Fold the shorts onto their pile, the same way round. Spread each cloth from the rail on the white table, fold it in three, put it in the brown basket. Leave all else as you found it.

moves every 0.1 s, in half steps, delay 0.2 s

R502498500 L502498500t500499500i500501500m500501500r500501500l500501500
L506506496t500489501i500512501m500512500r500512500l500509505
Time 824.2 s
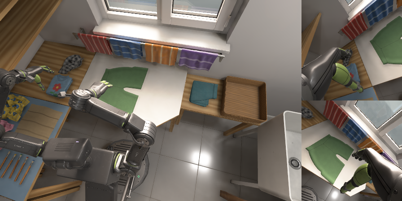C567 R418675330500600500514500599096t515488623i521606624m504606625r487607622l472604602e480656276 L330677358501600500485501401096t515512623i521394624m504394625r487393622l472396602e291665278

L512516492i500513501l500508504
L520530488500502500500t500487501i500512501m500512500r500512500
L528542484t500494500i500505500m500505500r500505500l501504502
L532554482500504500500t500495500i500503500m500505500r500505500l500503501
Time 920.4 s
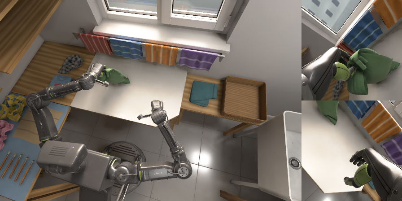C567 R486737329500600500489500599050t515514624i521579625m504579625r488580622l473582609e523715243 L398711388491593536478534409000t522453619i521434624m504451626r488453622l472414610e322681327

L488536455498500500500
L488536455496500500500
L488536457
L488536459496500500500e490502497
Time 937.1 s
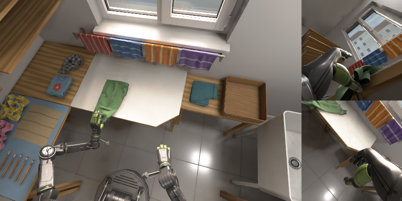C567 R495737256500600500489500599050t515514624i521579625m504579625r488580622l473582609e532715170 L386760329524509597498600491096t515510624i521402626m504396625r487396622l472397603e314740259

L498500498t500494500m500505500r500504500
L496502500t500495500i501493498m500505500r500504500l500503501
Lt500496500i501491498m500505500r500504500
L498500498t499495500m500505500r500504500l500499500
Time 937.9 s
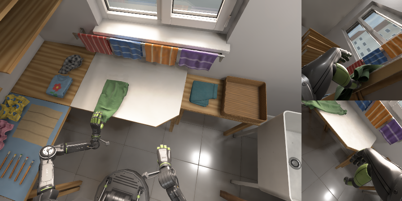C567 R495737256500600500489500599050t515514624i521579625m504579625r488580622l473582609e532715170 L386761330524509597498600491081t515498624i521396625m504408625r488405622l472403606e314741259

L496500500t500495500m500505500r500505500l500505500
L496502498502498502500t500496500m500505500r500505500l500507501
L496502498t500496500m500505500r500505500l500505500
L498502498500500500500t500496500m500505500r500505500l500505500
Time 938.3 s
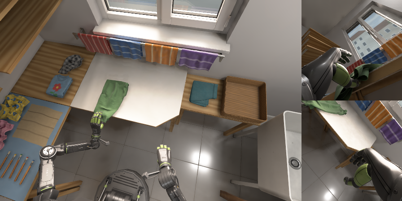C567 R495737256500600500489500599050t515514624i521579625m504579625r488580622l473582609e532715170 L386762330524509597498600491072t515492624i521396625m504414625r488411622l473414609e314741259

L498500498t500496500m500505500r500505500
L496500500t500496500m500505500r500505500l500505500
L496500500m500505500r500505500l500505500
L498502498t500497500m500505500r500505500l500505500
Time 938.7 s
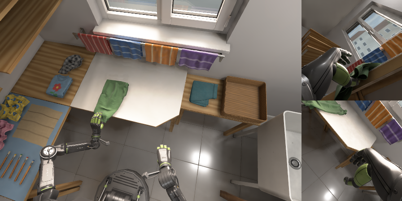C567 R495737256500600500489500599050t515514624i521579625m504579625r488580622l473582609e532715170 L385762330524508597498600492065t515488624i521396625m504420625r488417622l472421609e314742259

L498502498t500502500m500505500r500505500l500505500
Lm500505500r500505500l500505500
L496500498m500505500r500505500l500505500
Lm500505500r500505500l500505500
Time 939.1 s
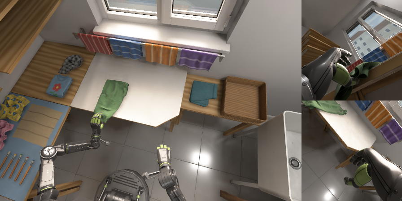C567 R495737256500600500489500599050t515514624i521579625m504579625r488580622l473582609e532715170 L385763330523509597498600492060t516486624i521396625m504427625r488424622l472428609e314742259

L496502500m500505500r500505500l500505500
Lm500505500r500505500l500505500
L498500498m500505500r500505500l500505500
L498500498m500505500r500505500l500506500
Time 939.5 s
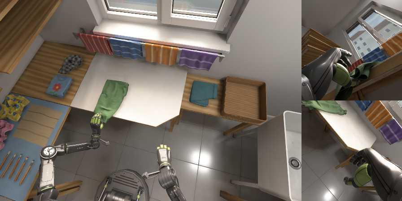C567 R495737256500600500489500599050t515514624i521579625m504579625r488580622l473582609e532715170 L384764330523509597498600492059t516488624i521396625m504433625r488430622l472434609e314743259

L496502498m500505500r500505500l500506500
Lm500505500r500505500l500506500
L498500500m500505500r500505500l501506500
L498500500m500506500r500506500l501506500
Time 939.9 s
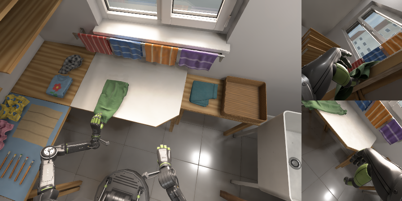C567 R495737256500600500489500599050t515514624i521579625m504579625r488580622l473582609e532715170 L384765330524508597498600492056t516488624i521396625m504439626r488437622l472441609e314743258

L498500498m500506500r500506500l500506500
Lm500506500r500506500l500506500
Lm500506500r500506500
Lm500506500r500506500
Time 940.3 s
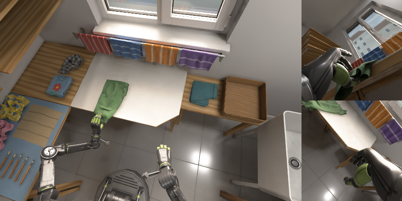C567 R495737257500600500489500599050t515514624i521579625m504579625r488580622l473582609e532715170 L384765330524508597498600492052t516488624i521396625m504446626r488444622l472448610e314743258

Lt500486499i499508502m500503498r500487500l499489501
Lt502467493i499519503m501506495r500482499l500477500
Lt504453484i499529502m501510493r500484499l501480499
Lt504459482i500527499m501512494r500496500l501490499
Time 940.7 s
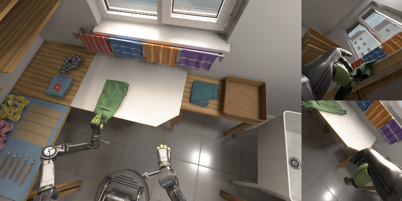C567 R495737256500600500489500599050t515514624i521579625m504579625r488580622l473582609e532715170 L384765330523508597498600492046t516486624i521398625m504452625r487447622l472449610e314743258

Li500518497m501513494r500503500l501500499
Lt500477489i500517494r500511500l500510500
Lt499485494r500513500l500513500
hold
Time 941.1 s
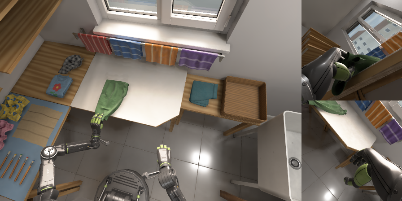C567 R495737257500600500489500599050t515514624i521579625m504579625r488580622l473582609e532715170 L384765330523508597497600492000t522444612i521429626m504457623r487434622l472432609e314743258

Lt498487493i500514496r500506500l500506500
Lr500503500
hold
Lt498488492l501501500
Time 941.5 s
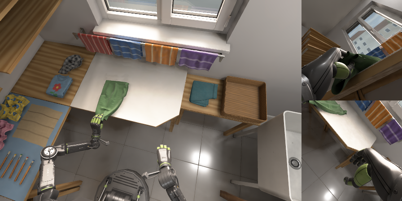C567 R495737256500600500489500599050t515514624i521579625m504579625r488580622l473582609e532715170 L384765330524508597497600492000t522440613i521427625m504458622r487446622l472444609e314743258

Li499516495r500501500
hold
hold
L498492498496500500500i500516496
L498486498490500503500
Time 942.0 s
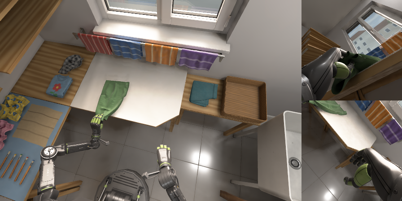C567 R495737256500600500489500599050t515514624i521579625m504579625r488580622l473582609e532715170 L384765330523508597497600492000t522439613i520427625m504458622r487448622l473446609e314743258

L498478498486500503500e484470500
L498474496482498504500m501508496
L497468494476498504500
L497466492474500506500
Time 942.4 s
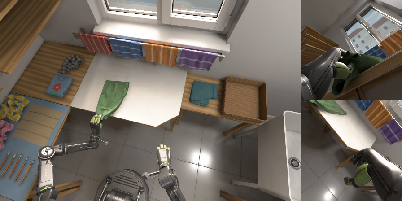C567 R495737256500600500489500599050t515514624i521579625m504579625r488580622l473582609e532715170 L384762330523517596496599484000t522439613i521427625m504458622r487448622l473446609e310738258

L497464490474502506500m501508495
L497466490474500506500
L497466490474500506500
L497466490474500504500e479454490
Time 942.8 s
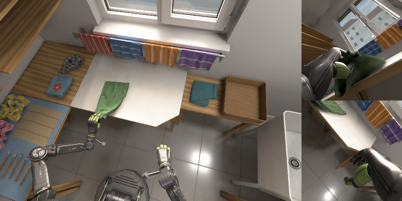C567 R495737256500600500489500599050t515514624i521579625m504579625r488580622l473582609e532715170 L383756329522536591491593465000t523440613i521427625m504458623r487448622l473446609e304730255

L495466488474500504500
L495468486474500506500
L494466484474500506500
L494464482474500506500
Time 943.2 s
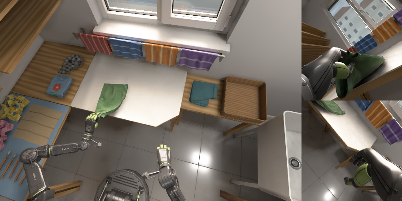C567 R495737257500600500489500599050t515514624i521579625m504579625r488580622l473582609e532715170 L383751327520552583488585449000t523440613i521427625m504458623r487448622l473446609e300723253

L494466478474500506500
L494468476474500506500
L494468474474500506500
L491470473474498506500
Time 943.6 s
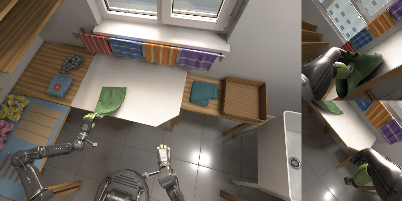C567 R495737256500600500489500599050t515514624i521579625m504579625r488580622l473582609e532715170 L382744322517570569483571432000t523440613i521427625m504458623r487448622l473446609e296712250

L491472471473498507500e493456485
L491474469473500507500
L491476465474500506500
L488480463474500506500
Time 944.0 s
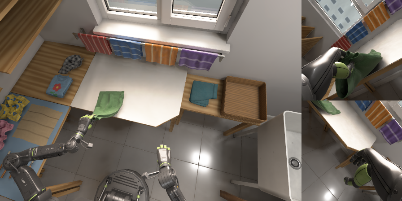C567 R495737256500600500489500599050t515514624i521579625m504579625r488580622l473582609e532715170 L380739315513583554481555419000t523440613i521427625m504458623r487448622l473446609e295704246

L488482461476500506500
L490486463478500506500
L493488469482500504500
L494492478488500503500
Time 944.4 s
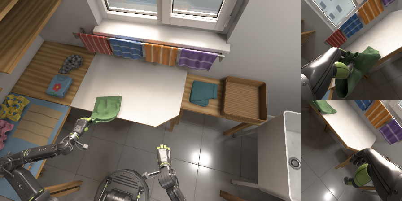C567 R495737256500600500489500599050t515514624i521579625m504579625r488580622l473582609e532715170 L378735306509592538478539410000t523440613i521427625m504458623r487448622l473446609e294699243

L495496488
L498496496498500500500
L500496498498498500500
hold
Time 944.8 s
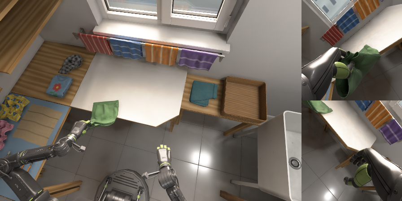C567 R495737256500600500489500599050t515514624i521579625m504579625r488580622l473582609e532715170 L377734302508595531477532408000t523440613i521427625m504459622r487448622l473446609e294698243

L500498500500500500500
hold
L498498498
L498498498
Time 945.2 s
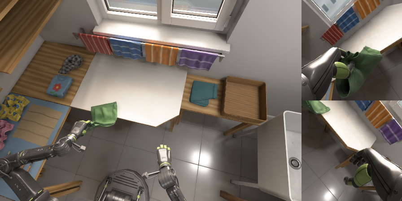C567 R495737256500600500489500599050t515514624i521579625m504579625r488580622l473582609e532715170 L377734302507595530477531408000t523440613i521427625m504459622r487448622l473446609e294698243

hold
hold
hold
hold
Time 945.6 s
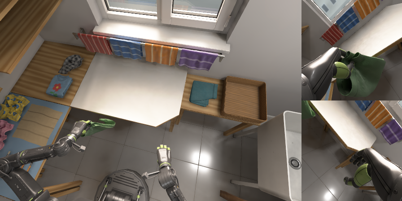C567 R495737256500600500489500599050t515514624i521579625m504579625r488580622l473582609e532715170 L377734302507595530477531408000t523440613i521427625m504459622r487448622l473446609e294698243

hold
hold
hold
hold
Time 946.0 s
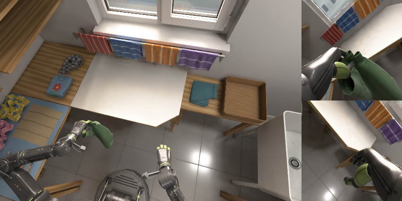C567 R495737256500600500489500599050t515514624i521579625m504579625r488580622l473582609e532715170 L377734302507595530478531408000t523440613i521427625m504459622r487448622l473446609e294698243

hold
hold
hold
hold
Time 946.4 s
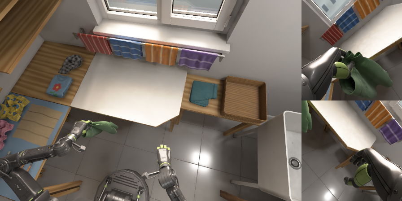C567 R495737256500600500489500599050t515514624i521579625m504579625r488580622l473582609e532715170 L377734302507595530478531408000t523440613i521427625m504459622r487448622l473446609e294698243

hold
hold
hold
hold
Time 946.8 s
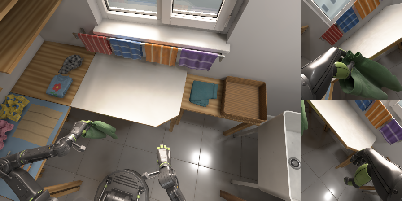C567 R495737256500600500489500599050t515514624i521579625m504579625r488580622l473582609e532715170 L377734302507595530478531408000t523440613i521427625m504459622r487448622l473446609e294698243

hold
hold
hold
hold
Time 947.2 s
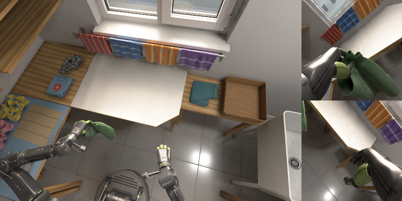C567 R495737256500600500489500599050t515514624i521579625m504579625r488580622l473582609e532715170 L377734302507595530477531408000t523440613i521427625m504459622r487448622l473446609e294698243

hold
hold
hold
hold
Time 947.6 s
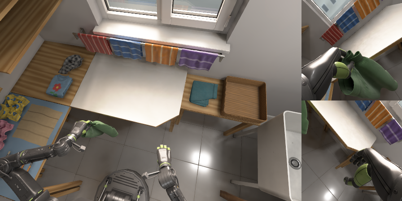C567 R495737256500600500489500599050t515514624i521579625m504579625r488580622l473582609e532715170 L377734302507595530478531408000t523440613i521427625m504459622r487448622l473446609e294698243

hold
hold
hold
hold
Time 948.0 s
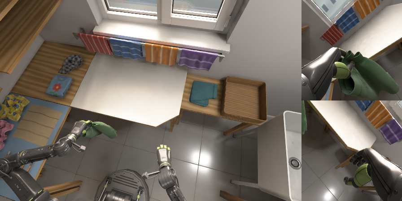C567 R495737256500600500489500599050t515514624i521579625m504579625r488580622l473582609e532715170 L377734302507595530478531408000t523440613i521427625m504459622r487448622l473446609e294698243

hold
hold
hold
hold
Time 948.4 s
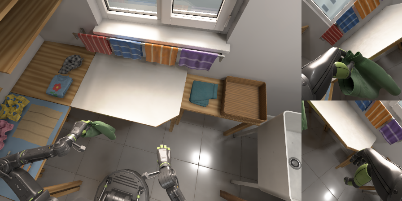C567 R495737256500600500489500599050t515514624i521579625m504579625r488580622l473582609e532715170 L377734302507595530478531408000t523440613i521427625m504459622r487448622l473446609e294698243

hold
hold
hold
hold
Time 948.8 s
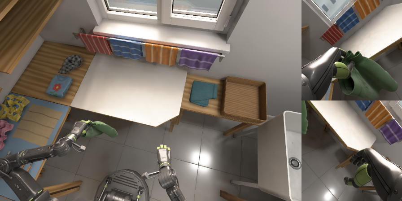C567 R495737256500600500489500599050t515514624i521579625m504579625r488580622l473582609e532715170 L377734302507595530478531408000t523440613i521427625m504459622r487448622l473446609e294698243

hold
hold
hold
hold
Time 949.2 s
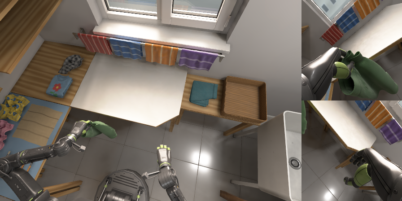C567 R495737256500600500489500599050t515514624i521579625m504579625r488580622l473582609e532715170 L377734302507595530478531408000t523440613i521427625m504459622r487448622l473446609e294698243

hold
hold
L498484498500504500500
L498470498498508500500
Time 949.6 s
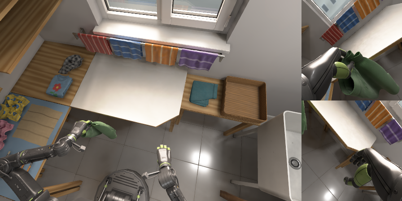C567 R495737256500600500489500599050t515514624i521579625m504579625r488580622l473582609e532715170 L377734302507595530478531408000t523440613i521427625m504459622r487448622l473446609e294698243

L498452498498512500500e495484486
L500442498498516502500e497480486
L500432496496520502500e499482488
L502428496494522503500e501480490
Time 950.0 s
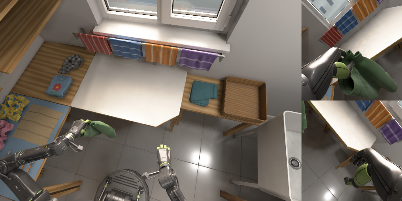C567 R495737256500600500489500599050t515514624i521579625m504579625r488580622l473582609e532715170 L377727302509596528471530409000t523440613i521427625m505459622r487448622l473446609e293695240

L502428498496522502500
L502432498496522502500
L502438498494522503500
L502442498494524503500
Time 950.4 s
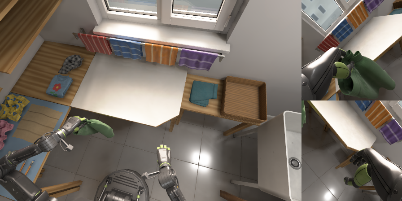C567 R495737256500600500489500599050t515514624i521579625m504579625r488580622l473582609e532715170 L378712301511597523455526414000t523440613i521427625m505459622r487448622l473446609e294692239

L504448498496524502500
L504454498496522500500
L504458500496522502500
L506462499498524502500
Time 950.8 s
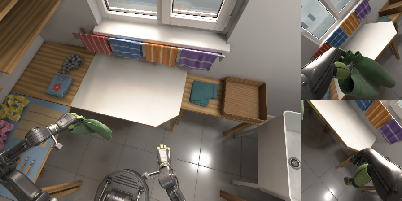C567 R495737256500600500489500599050t515514624i521579625m504579625r488580622l473582609e532715170 L379700301513598517440522423000t523440613i521427625m505460622r487448622l473446609e297689241

L506462497500524502500
L506462497498524502500
L508462497498524504500e525482510
L510464499498524504500e529480509
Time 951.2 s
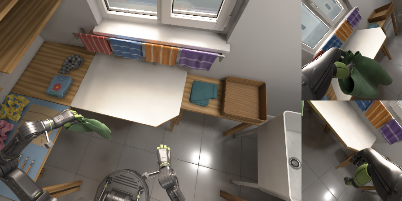C567 R495737256500600500489500599050t515514624i521579625m504579625r488580622l473582609e532715170 L380692300514598514427519435000t523440613i521427625m505460622r487448622l473446609e301687243

L510464497500522502500
L508466497500522502500t497487492
L510468497498524502500
L512470497498524504500l500501500
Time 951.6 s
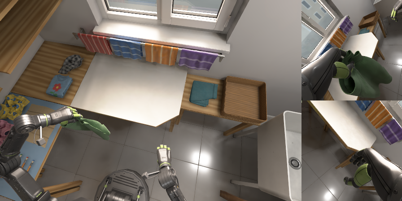C567 R495737256500600500489500599050t515514624i521579625m504579625r488580622l473582609e532715170 L383685300514598510416517449000t523440613i521427625m505460622r487448622l473446609e308684246

L512470497498524504500
L512472497498522502500t497488491
L514474497498522502500
L514476497498524504500
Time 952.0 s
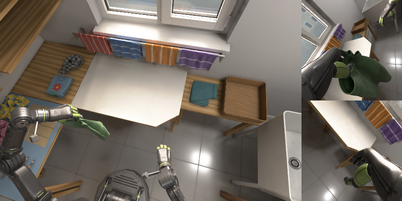C567 R495737257500600500489500599050t515514624i521579625m504579625r488580622l473582609e532715170 L385680300513599507408514463000t523439613i521427625m505460622r487448622l473446609e314681248

L516478494498524504500
L516480494498524502500
L516484494498524502500
L514488497500522504500
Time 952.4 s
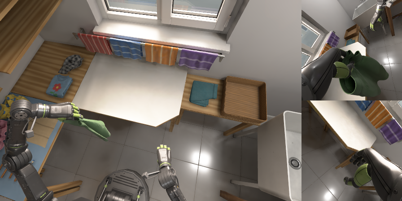C567 R495737257500600500489500599050t515514624i521579625m504579625r488580622l473582609e532715170 L389674299511599503402512483000t524439613i521427625m505460621r487448622l473447609e328678252

L514490497500522504500i500517496
L514490497498520502500
L510494497498514502500
L506496497500510502500
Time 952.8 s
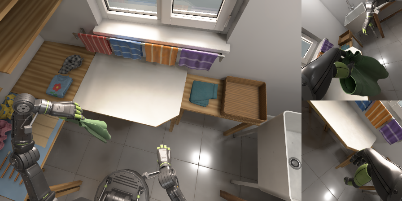C567 R495737256500600500489500599050t515514624i521579625m504579625r488580622l473582609e532715170 L392672299510600501400510500000t524439613i521427625m505461621r487448622l473447609e340675252

L502496496
L498498496500502500500
hold
hold
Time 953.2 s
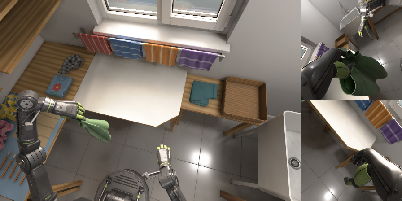C567 R496737256500600500489500599050t515514624i521579625m504579625r488580622l473582609e532715170 L394672298509600500401509506000t524439613i521427625m505461621r487448622l473447609e345674252

hold
B502499500
B509496500
B518492500
